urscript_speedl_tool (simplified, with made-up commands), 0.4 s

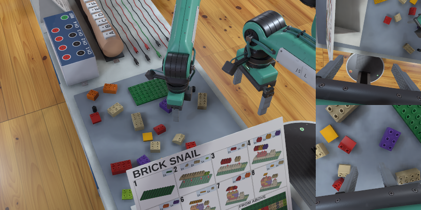R 34 948 800, 1 100 0, 21 -1 98, 49. L 216 722 663, -1 100 0, -39 0 92, 110. Base. Camera 1020, -3 75 66, 100 3 0

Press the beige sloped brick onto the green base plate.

right: speedl(in_tool([-0.017, -0.057, -0.001, 0.00, -0.01, 0.19]), a=5)
right: rq_move(142)
left: speedl(in_tool([0.000, 0.000, 0.000, 0.00, 0.00, 0.00]), a=5)
left: rq_move(0)
set_base([0.000, 0.000, 0.000])
